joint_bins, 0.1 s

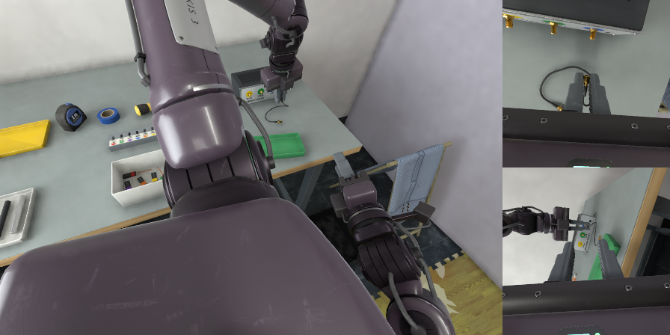R joints 37 4 -74 105 -12 -21 -71, 331 344 108, 17 98 -11, 35 -17 -92, 30. L joints 11 131 -47 101 -43 20 15, 312 677 49, 13 20 -97, 97 16 17, 7. Torso joints 580. Camera 72 101 485, 15 59 -80, 97 -24 0

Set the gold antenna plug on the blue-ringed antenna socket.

128 128 128 128 128 128 128 69 127 128 128 127 128 128 127 10 128
